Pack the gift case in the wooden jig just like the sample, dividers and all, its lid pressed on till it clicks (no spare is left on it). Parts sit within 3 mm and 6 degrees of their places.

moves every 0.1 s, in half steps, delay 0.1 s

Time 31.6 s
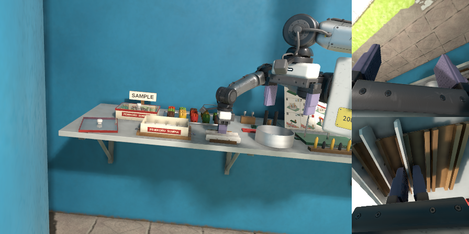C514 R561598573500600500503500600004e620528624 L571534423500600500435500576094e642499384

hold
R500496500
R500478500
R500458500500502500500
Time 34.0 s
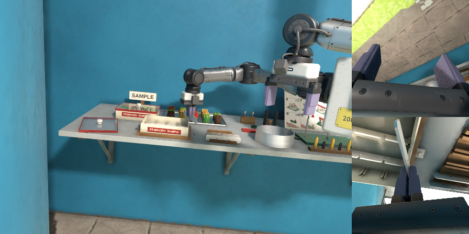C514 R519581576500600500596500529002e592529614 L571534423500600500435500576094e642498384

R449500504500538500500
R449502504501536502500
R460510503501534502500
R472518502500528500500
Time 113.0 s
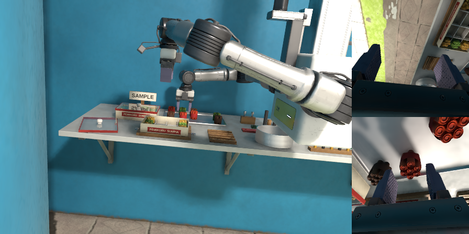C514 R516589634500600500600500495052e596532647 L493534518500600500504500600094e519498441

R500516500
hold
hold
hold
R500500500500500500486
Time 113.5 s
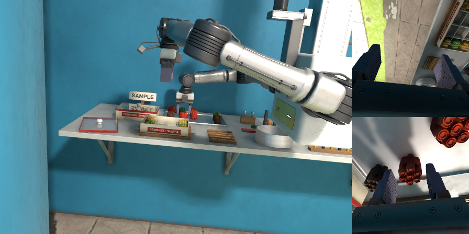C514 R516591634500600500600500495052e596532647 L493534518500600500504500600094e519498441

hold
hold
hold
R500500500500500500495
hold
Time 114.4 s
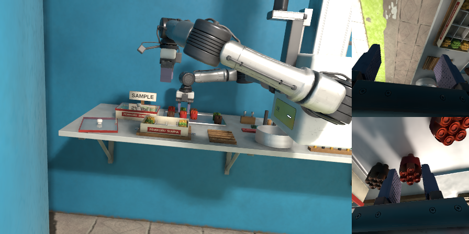C514 R516587634500600500600500495038e597531647 L493534518500600500504500600094e519498441

R480426469500500508500
R461454439501500511500
R448484414501500511500
R442496404501500513500
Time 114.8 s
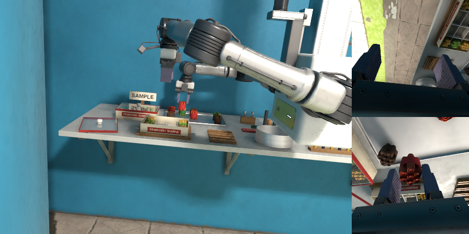C514 R511575625493600501600507495039e591531646 L493534518500600500504500600094e519498441

R444500405499500512500
R446500407501500513500e435502479
R445500409501500513500e431502474
R444498411501500511500e433502472
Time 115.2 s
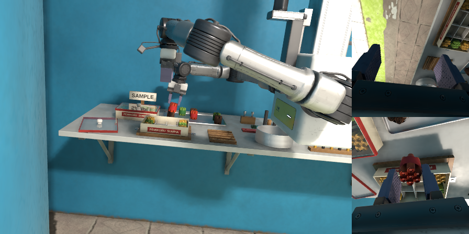C514 R499575606485599501599515495039e578532641 L493534518500600500504500600094e519498441

R456502423500500508500
R469510447
R485514473499500502500
hold
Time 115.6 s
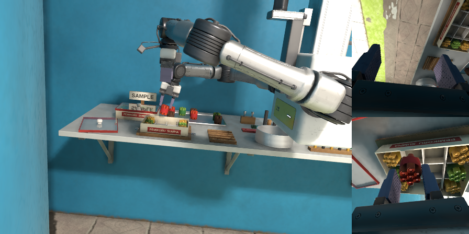C514 R491576592480598501598520495039e568533637 L493534518500600500504500600094e519498441

hold
hold
hold
R500524500
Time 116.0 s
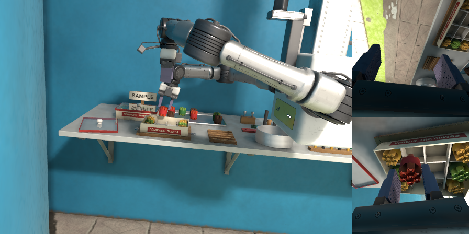C514 R491576591480598501598520495039e568533637 L493534518500600500504500600094e519498441

R499546502499500502500
R500556500
R500548500
R500540500
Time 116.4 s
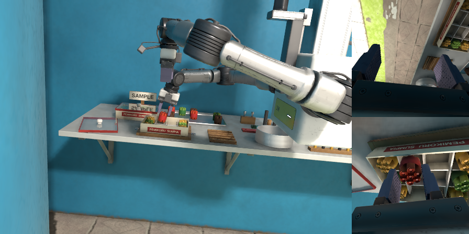C514 R491586591479598501598521495039e568537636 L493534518500600500504500600094e519498441

R499532502
R500518500
hold
hold
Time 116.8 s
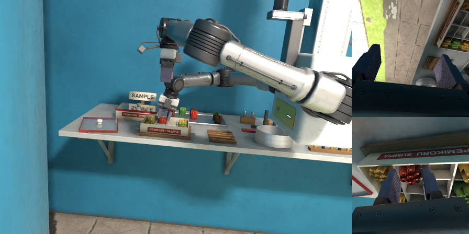C514 R491590592479598501598521495039e568538636 L493534518500600500504500600094e519498441

R500500500500500500512
hold
hold
hold
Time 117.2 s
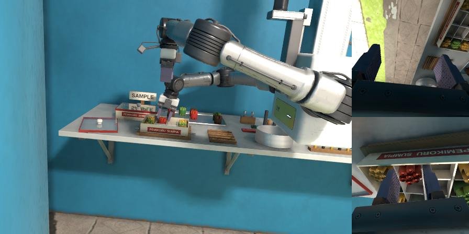C514 R491590592479598501598521495051e568538636 L493534518500600500504500600094e519498441

R498500499
R491498502
R483496501
R481496501
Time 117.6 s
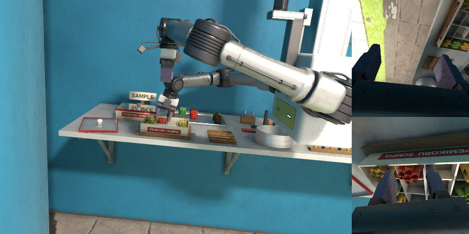C514 R489590592479598501598521495051e567538636 L493534518500600500504500600094e519498441

R485496500
R494488500
R499478504
R505470518499500496500e507480506
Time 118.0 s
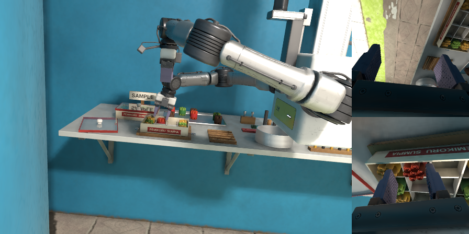C514 R487588592479598501598521495051e566538635 L493534518500600500504500600094e519498441

R512472539500500492500
R519482570499500487500
R528498591500500485500
R531506603500500485500
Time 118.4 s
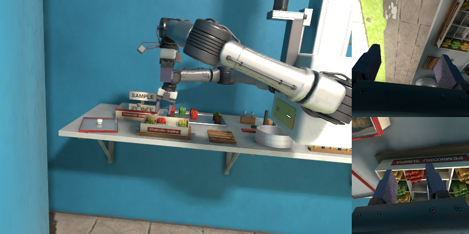C514 R491584605487599501599513495051e571535638 L493534518500600500504500600094e519498441

R531506601500500485500
R530504598500500485500
R527504593499500487500
R522504575499500489500
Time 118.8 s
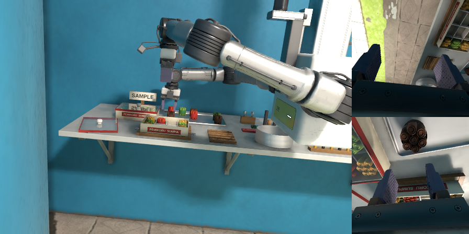C514 R497585625496600500600504495051e579534642 L493534518500600500504500600094e519498441

R514502552500500494500
R507502525501500496500
hold
hold
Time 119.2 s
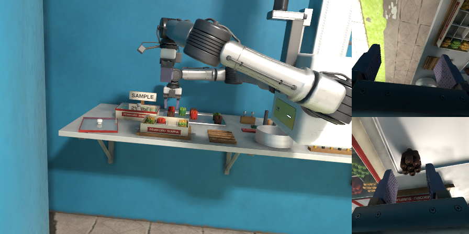C514 R499585632500600500600500495051e580534642 L493534518500600500504500600094e519498441

hold
hold
R500512500
R500522500
R501528498e498500499
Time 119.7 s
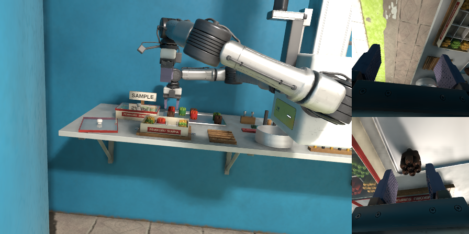C514 R499587632500600500600500495051e580535642 L493534518500600500504500600094e519498441

R501524498
R500514500
hold
hold
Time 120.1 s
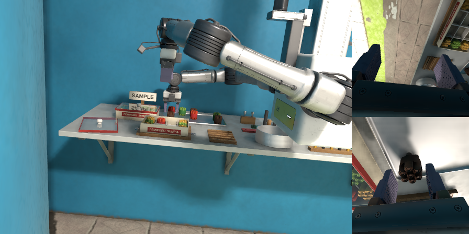C514 R499591632500600500600500495051e580535642 L493534518500600500504500600094e519499441

hold
R500502500500500500487
hold
R500500500
hold
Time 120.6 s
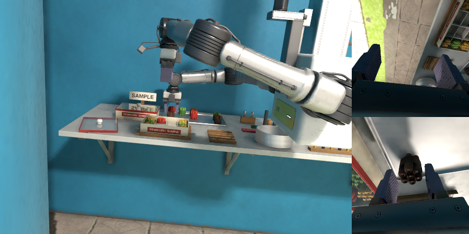C514 R499591632500600500600500495041e580535642 L493534518500600500504500600094e519499441

hold
R500500500500500500496
hold
R500500500500500500496
R500488500500500500508
R500464500
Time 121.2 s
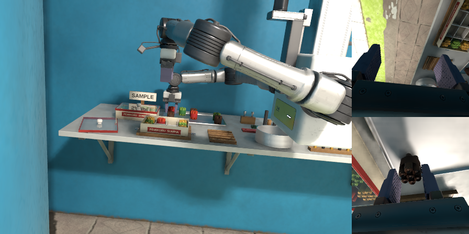C514 R499591632500600500600500495038e580535642 L493534518500600500504500600094e519499441

R498438493499500502500
R495416482500500506500
R490426455499500510500
R486458419499500510500
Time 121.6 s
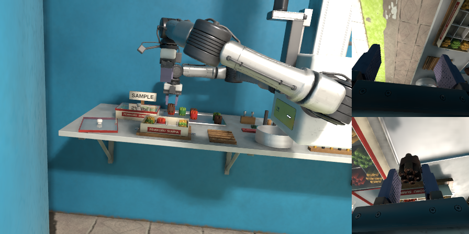C514 R498576628496600500600504495039e581532642 L493534518500600500504500600094e519498441

R483490393501500511500
R479500384501500511500e465500486
R481500386499500512500e459498482
R480498388499500512500
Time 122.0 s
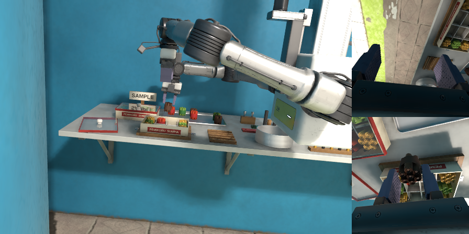C514 R494575605488599501599512495039e574532640 L493534518500600500504500600094e519498441

R482500389499500512500
R483500387501500511500
R484502404500500508500
R488510432500500506500
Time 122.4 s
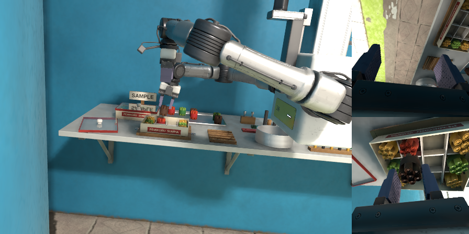C514 R491575583480598501598520495039e563533634 L493534518500600500504500600094e519498441

R493514467
R499508487
R501502498
hold
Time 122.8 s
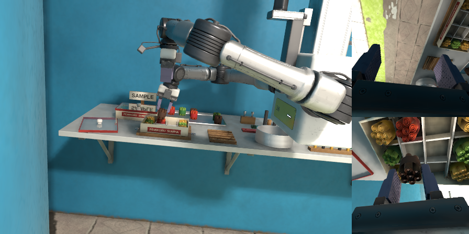C514 R490576578479598501598521495039e561534632 L493534518500600500504500600094e519498441

hold
R500522500e500500500
R501544498
R501554498
R500548500
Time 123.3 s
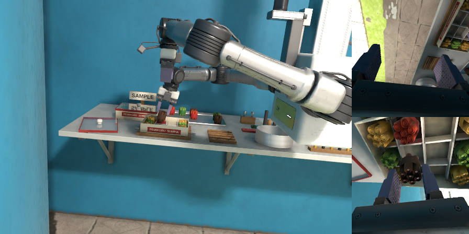C514 R490582578479598501598521495039e561536632 L493534518500600500504500600094e519498441

R500540500
R499530502
R500518500
hold
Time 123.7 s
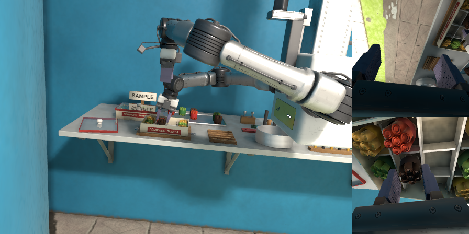C514 R490590578479598501598521495039e561539632 L493534518500600500504500600094e519498441

R500500500
hold
R500500500500500500512
hold
hold
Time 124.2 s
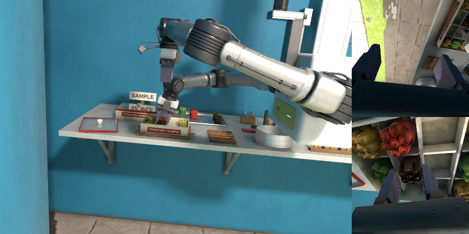C514 R490590578479598501598521495042e561539632 L493534518500600500504500600094e519498441

hold
hold
R491498502
R483496501
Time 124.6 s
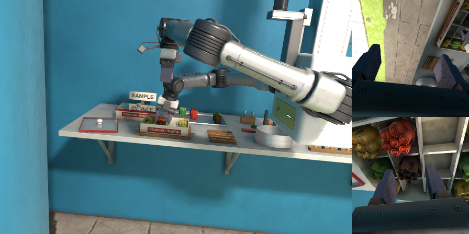C514 R490590578479598501598521495051e560539631 L493534518500600500504500600094e519498441

R481496501
R485496500
R494488500
R499478504
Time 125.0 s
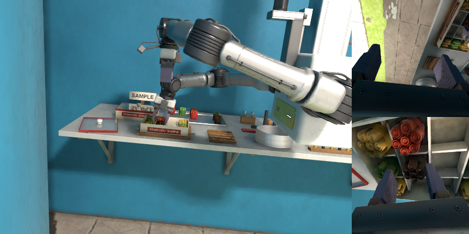C514 R487589578479598501598521495051e559539630 L493534518500600500504500600094e519498441

R507470521501500498500
R514472544499500496500
R526482574500500494500
R533496595500500494500e562482539
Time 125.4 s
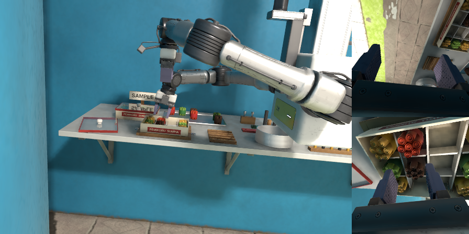C514 R489583586481598501598519495051e564536634 L493534518500600500504500600094e519498441

R536502606500500492500
R536502606500500492500
R536504606500500492500
R537504604500500494500
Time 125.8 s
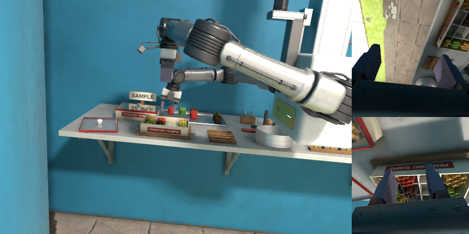C514 R497584608487599501599513495051e577534641 L493534518500600500504500600094e519498441

R534502606500500494500
R534502606500500492500
R534502606500500492500
R537504604500500492500
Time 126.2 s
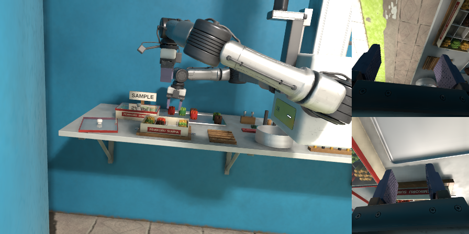C514 R504585630492600500600508495051e588533645 L493534518500600500504500600094e519498441

R536504606500500494500
R536502606500500494500
R535502604500500494500
R532502597500502492500
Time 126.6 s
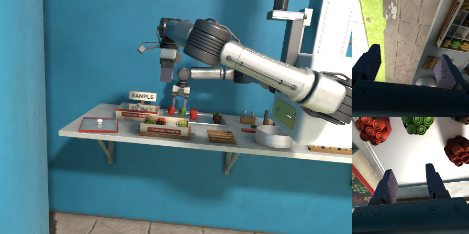C514 R511585652497600500600503495051e594532646 L493534518500600500504500600094e519498441

R527502579
R518500553501500496500
R509500527
hold
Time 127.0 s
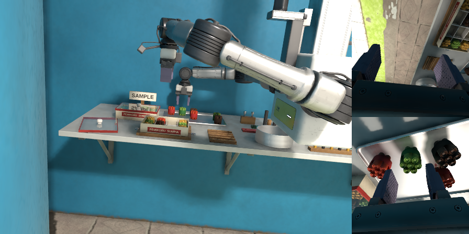C514 R516585664500600499600500495051e595532646 L493534518500600500504500600094e519498441

hold
hold
R500514500
R500526500
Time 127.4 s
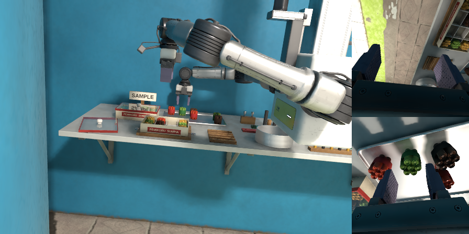C514 R516586664500600500600500495051e595532646 L493534518500600500504500600094e519498441

R500530500
R501524498
R500516500
hold
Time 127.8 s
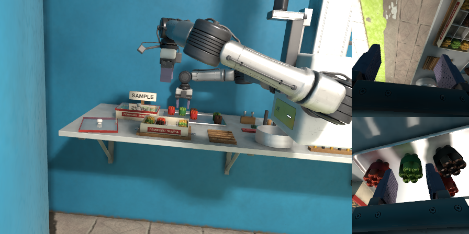C514 R516591664500600500600500495051e595534646 L493534518500600500504500600094e519498441

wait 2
R500498500500500500487
hold
R500500500
hold
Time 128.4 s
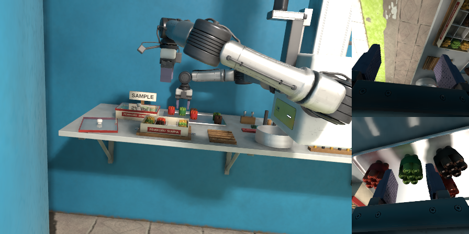C514 R516591664500600500600500495051e595534646 L493534518500600500504500600094e519498441

hold
hold
R500500500500500500496
hold
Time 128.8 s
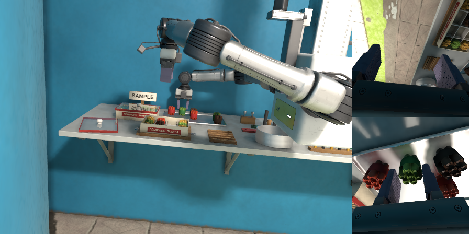C514 R516591664500600500600500495039e595534646 L493534518500600500504500600094e519498441

R500488500
R500464500
R498438493499500502500
R493416481501500504500
R486426454500500506500e506480502 Le499500502
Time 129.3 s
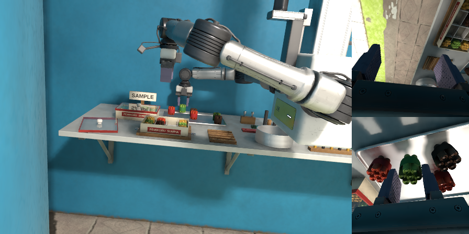C514 R515583663499600500600501495039e596532647 L493534518500600500504500600094e519498441

R480458419500500506500
R474490395500500506500
R471502385500500506500
R470502387498500506500
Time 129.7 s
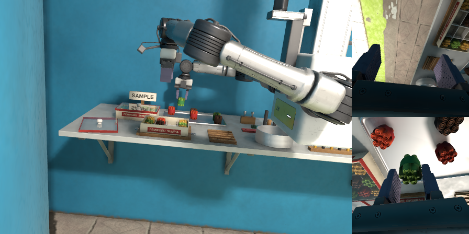C514 R511575646495600501600506495039e595530646 L493534518500600500504500600094e519498441

R469500389498500506500
R469498389500500506500
R470498387500500506500e453498489
R471500385500500506500
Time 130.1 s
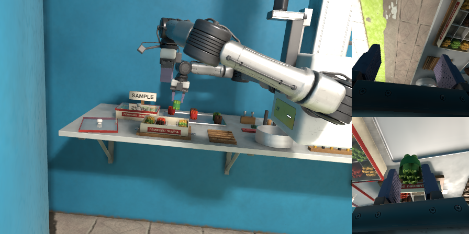C514 R505575623490600501599510495039e587531644 L493534518500600500504500600094e519498441

R469498389500500506500
R471500390500500506500
R472500388498498506500
R470498387498498506500
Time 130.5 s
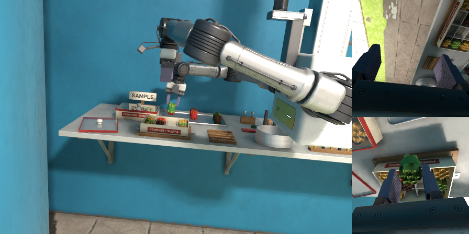C514 R499575600486599501599514495039e574532640 L493534518500600500504500600094e519498441

R469498389500500506500
R469498389500500506500e429504459
R471500390500500506500e426502452
R475504405500500506500e436500455
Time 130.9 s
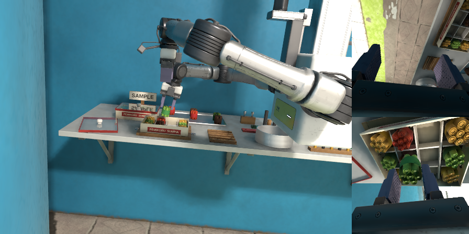C514 R493574577482598501598518495039e559533631 L493534518500600500504500600094e519498441

R483512435
R491512466
R498506487
hold
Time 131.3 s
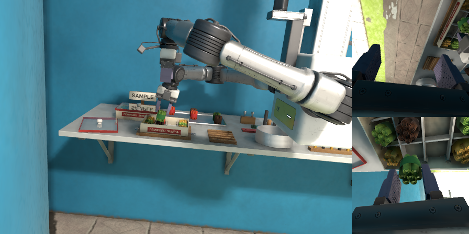C514 R489576565480598502598520495039e552534626 L493534518500600500504500600094e519498441

hold
hold
R499516502
R501532504
R501546504499500502500
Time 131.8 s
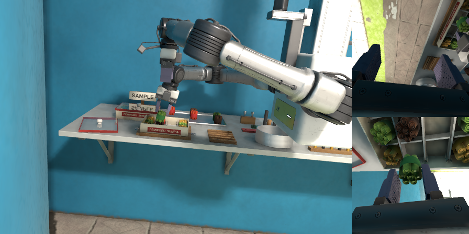C514 R489578565479598501598521495039e553536626 L493534518500600500504500600094e519498441

R501548502
R500542500
R500532500
R498524499
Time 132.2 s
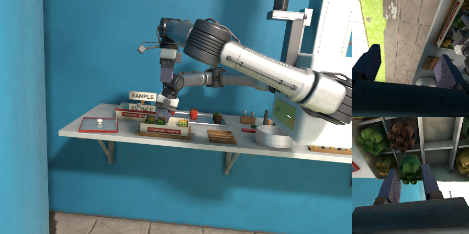C514 R489587565479598501598521495039e553540626 L493534518500600500504500600094e519498441

R500520500
R500512500
hold
hold
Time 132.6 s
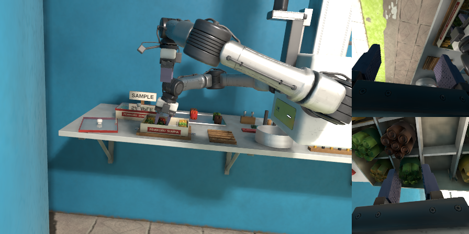C514 R489590565479598501598521495039e553541626 L493534518500600500504500600094e519498441

R500502500500500500512
hold
hold
hold
hold
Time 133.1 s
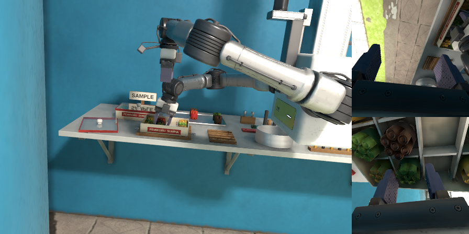C514 R489591565479598501598521495051e553541626 L493534518500600500504500600094e519498441

hold
R496498499
R485496500
R481496501
R483496501
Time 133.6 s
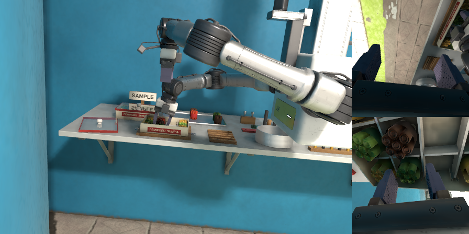C514 R488590565479598501598521495051e552541625 L493534518500600500504500600094e519498441

R489492501
R496482501
R506474508501500498500e506482508
R522468523499500496500e519474520
